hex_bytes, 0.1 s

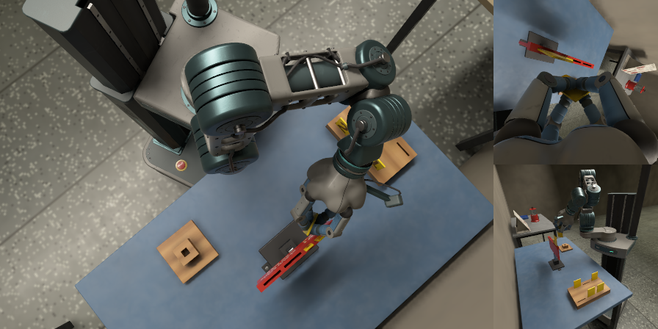R 115 773 0, -28 77 -58, -87 -45 -18, 4, tips 0 -11 156, 11 0 156, 0 12 155, -12 0 155. Base. Camera 1090, -1 99 15, 100 1 0

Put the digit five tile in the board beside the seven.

86E8A38387B67A9882FFF800800800800800800800800800800800800800800800
